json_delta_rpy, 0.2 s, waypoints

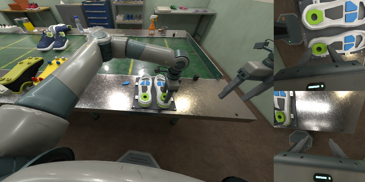R 441 -393 206, 0 0 -100, 0 -100 0, 88. L 510 -122 70, 0 0 -100, 100 7 0, 70. Base. Head 8 49. Camera 132 8 543, 64 9 -76, 14 -99 0

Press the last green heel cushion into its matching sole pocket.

{"right": {"position": {"x": -0.4, "y": 0.3, "z": 0.6}, "rotation": {"roll": -0.1, "pitch": -0.1, "yaw": 0.0}}, "left": {"position": {"x": 0.0, "y": -0.2, "z": 2.0}, "rotation": {"roll": 0.0, "pitch": -0.1, "yaw": 0.1}, "grip": 0.61}, "base": {"forward": 0.1, "left": -0.1, "turn_left": 0.0}, "head": {"pan": -0.1, "tilt": -0.1}}
